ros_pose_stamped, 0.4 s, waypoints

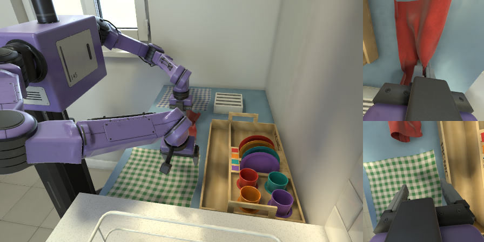R 511 -160 896, 0 43 -90, 100 -1 0, 85. L 461 126 856, 0 -1 -100, -100 1 0, 10. Base. Camera 621 -717 1405, -16 83 -54, 98 17 -2
right_pose: {position: {x: 0.5114, y: -0.1603, z: 0.8961}, orientation: {x: -0.693, y: -0.687, z: -0.155, w: 0.154}}
right_gripper: {position: 0.0849}
left_pose: {position: {x: 0.4609, y: 0.1255, z: 0.8555}, orientation: {x: 0.703, y: -0.711, z: 0.003, w: 0.002}}
left_gripper: {position: 0.0103}
base: {forward: 0.0000, left: 0.0000, turn_left: 0.000}

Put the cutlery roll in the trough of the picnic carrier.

right_pose: {position: {x: 0.5115, y: -0.1604, z: 0.8960}, orientation: {x: -0.693, y: -0.687, z: -0.155, w: 0.154}}
left_pose: {position: {x: 0.4659, y: 0.1255, z: 0.8950}, orientation: {x: 0.704, y: -0.710, z: 0.003, w: 0.002}}
left_gripper: {position: 0.0077}
